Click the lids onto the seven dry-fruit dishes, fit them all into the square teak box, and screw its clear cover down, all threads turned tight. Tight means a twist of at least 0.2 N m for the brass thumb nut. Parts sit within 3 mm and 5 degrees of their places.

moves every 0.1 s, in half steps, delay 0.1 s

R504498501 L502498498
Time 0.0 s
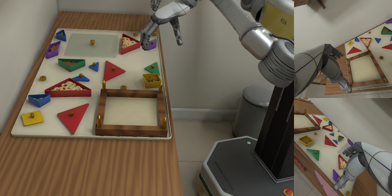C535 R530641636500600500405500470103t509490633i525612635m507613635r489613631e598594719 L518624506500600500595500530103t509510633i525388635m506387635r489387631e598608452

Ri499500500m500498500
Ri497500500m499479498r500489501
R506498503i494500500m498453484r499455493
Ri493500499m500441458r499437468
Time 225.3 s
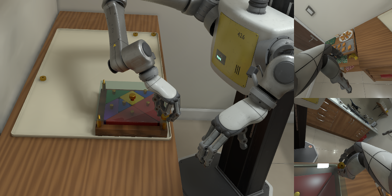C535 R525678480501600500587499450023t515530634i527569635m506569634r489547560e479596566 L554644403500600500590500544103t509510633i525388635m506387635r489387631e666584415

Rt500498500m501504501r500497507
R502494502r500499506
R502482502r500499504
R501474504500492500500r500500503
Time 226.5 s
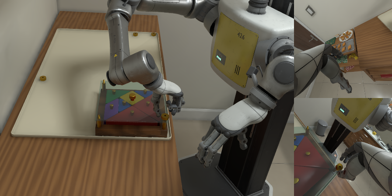C535 R525675480501600500587499549034t514525634i526576635m507576635r489544571e487603544 L554644403500600500590500544103t509510633i525388635m506387635r489387631e666584415

R502498502502392502500
R502500502502392502500
R502500502502392502500e552468454
R502498502499390504500e556440465
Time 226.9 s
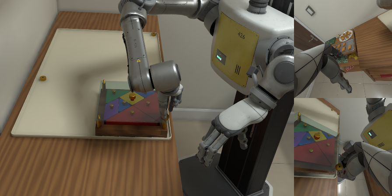C535 R525675480501600500524500597034t514525634i526576635m507576635r489544571e498600530 L554644403500600500590500544103t509510633i525388635m506387635r489387631e666583415

R502498502499390504500
R502496502500392502500e534448493
R500498502500392500500
R499498504500392502500
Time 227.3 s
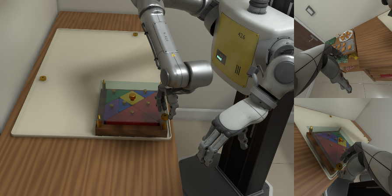C535 R525675480500600500445500583034t514525634i526576635m507576635r489544571e507588526 L554644403500600500590500544103t509510633i525388635m506387635r489387631e666584415

R501498504500392502500
R504498503500392500500
R502496502500394500500e466480549
R500496502498394500500
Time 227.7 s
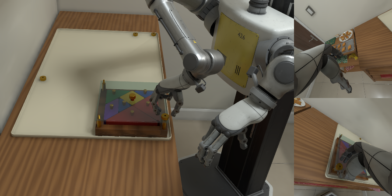C535 R525675480500600501401500516034t514525634i526576635m507576635r489544571e506579533 L554644403500600500590500544103t509510633i525388635m506387635r489387631e666584415

R499498504498394500500
R501500504498394500500
R502498502498394500500e446502593
R499498504498398498500
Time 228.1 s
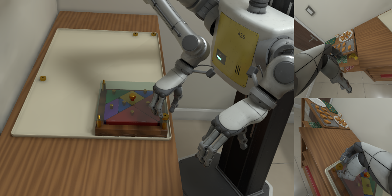C535 R525675480499600500421500439034t514525634i526576635m507576635r489544571e495577548 L554644403500600500590500544103t509510633i525388635m506387635r489387631e666583415

R499498504498414498500
R500502502498438498500t500502500i500498500m500497500
R500516502498468498500t501504500i500496500m500495500e487514516
R500524502i500496500m500495500e492516497
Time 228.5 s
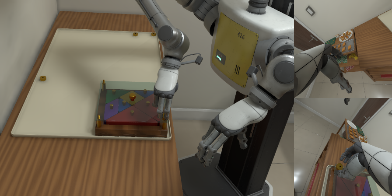C535 R525675480499600500474499403033t515526634i526576635m507576635r489544571e487579564 L554644403500600500590500544103t509510633i525388635m506387635r489387631e666584415

R502516502t501503500i500496500m500495500e495514493
R500504502t500503500i500496500m500495500e498506498
Ri500496500e498504500
Rt500500501i500497500
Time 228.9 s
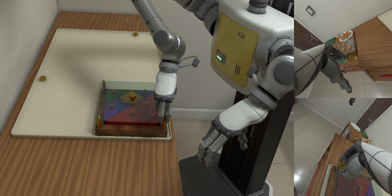C535 R525679480500600499478499402024t515530634i526570635m507569636r489544571e486580563 L554644403500600500590500544103t509510633i525388635m506387635r489387631e666583415

Rt501511497i499496498m499494497r500500499
R502498502500508500500t503526491i498489496m499486494r500500497
R502498502500530500500t504534486i498485495m499483492
R502498502500556500500t503529489i498488496m499485493r500500497
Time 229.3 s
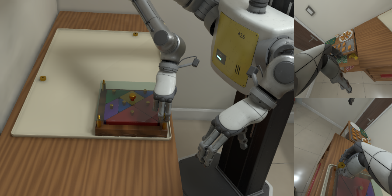C535 R525679480500600499475499403019t516532634i525567634m507568635r489544570e486581563 L554644403500600500590500544103t509510633i525388635m506387635r489387631e666583415

R502498502502580500500t501521493i498491497m499487495r500500497
R502498502502594502500t501520493m499488495r500500497e543498414
R502498502500600502500t501519494i499492498r500500497
R502498502500600502500t501518494m500489496r500501497
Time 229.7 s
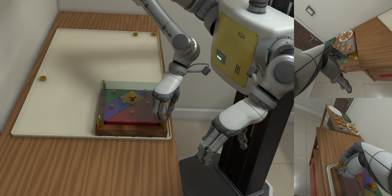C535 R525679480501600500428500431018t516533634i525566634m506567635r489544566e491582550 L554644403500600500590500544103t509510633i525388635m506387635r489387631e666583415

R499498504502600502500t500516495i499494498m500490496r500501497
R501498504502600500500t500515495i499495498m500491496r500501497e541522434
R501498504502600500500t500513497i499496499m500492497
R501498504502600500500t500512497r500501498
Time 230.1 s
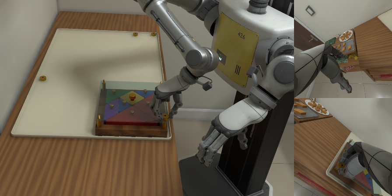C535 R525679480500600499400500500018t516532634i525566635m507567635r489545562e500585534 L554644403500600500590500544103t509510633i525388635m506387635r489387631e666584415

R501500504500600500500t500514496i499495499
R501500504500600500500t500513496r499502499e521520469
R501500504500598500500t500512497i499496499m499492497
R502498502500598500500t499512497m499493497
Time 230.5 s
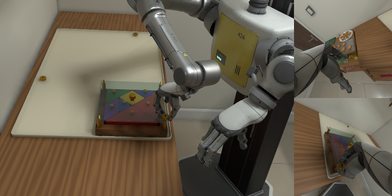C535 R525679480500600500428500569019t516532634i525566635m507567636r489546560e505591526 L554644403500600500590500544103t509510633i525388635m506387635r489387631e666584415

R502498502500598500500t499511497e484542499
R501500504500598500500t499511497
R501500504498600500500t499510497i500497499
R502500502498600500500t499510497e463530530
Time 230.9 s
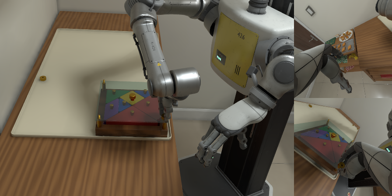C535 R525679480499600501495499600019t516532634i525567635m507568635r488547560e502599527 L554644403500600500590500544103t509510633i525388635m506387635r489387631e666584415

R502500502498598500500t499511497
R502498502498598500500t499513496i499496498
R502498502498600498500t499514496i499495499m500491497
R502500502498600498500t499515495i499494498e448522572
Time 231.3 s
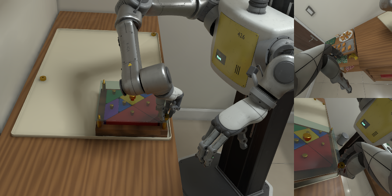C535 R525679480499600500565500576019t516532634i526567635m507568635r488547560e492604536 L554644403500600500590500544103t509510633i525388635m506387635r489387631e666583415

R502498502500600500500t499514496i499495499
R502498502500600500500t499516495i499494498m499490496
R502500502498600500500t499516495i499495498
R502498502496594499500t499515495m499491496
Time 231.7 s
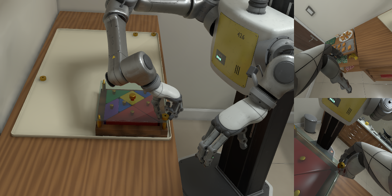C535 R525679480500600501600500510018t516532634i526566635m507567636r488547560e482605553 L554644403500600500590500544103t509510633i525388635m506387635r489387631e666584415

R500498502498580498500t499516495i499496499
R500498502498558498500t500511497i499497499m499494498
R502498502498530500500t500503500i500499500m500499500
R502496500t500499500i500500499m501500500
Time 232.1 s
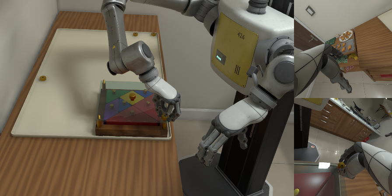C535 R525679480501600501588500452018t516532634i526566635m507567635r488547560e478599566 L554644403500600500590500544103t509510633i525388635m506387635r489387631e666584415

Ri500501500m500501500
R500498502t500500499i500501500
Rt500500499i500501501m500501500
Rt500497500i500504500m500504500
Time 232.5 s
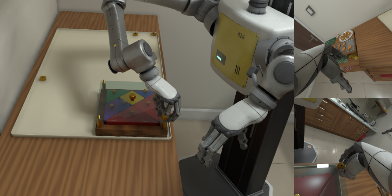C535 R525678480501600500586499448022t515530634i526568635m507569636r488547560e478598567 L554644403500600500590500544103t509510633i525388635m506387635r489387631e666584415

Rt499494500i500508500m500507499r500498504
Ri500507500r501497507
Rt500498501m500504500r501497507
R502496502r500499506
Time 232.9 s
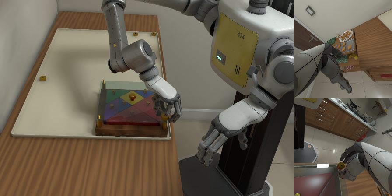C535 R525678480501600500586499449034t514524634i526575635m507575635r489544565e478598567 L554644403500600500590500544103t509510633i525388635m506387635r489387631e666584415

R501484504r500499504
R503474505500494500500r500500503
R504480503500470500500
R502494502500444500500r500500501
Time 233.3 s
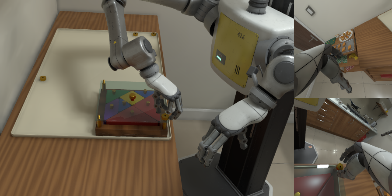C535 R525675481500600500588500453034t514525635i526575635m507576635r489543570e479597567 L554644403500600500590500544103t509510633i525388635m506387635r489387631e666584415

R500500502500418500500
R500500500500400500500
R502498500500392500500
R504498503502392502500
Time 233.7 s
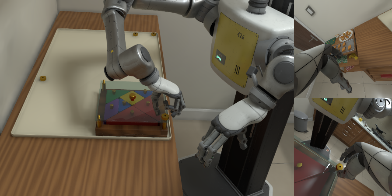C535 R525675480501600499599499516034t514525635i526575635m507576635r489543571e481604555 L554644403500600500590500544103t509510633i525388635m506387635r489387631e666584415

R502498502502392502500e556496406
R502498502502390502500
R502498502502390502500
R502498502500392502500
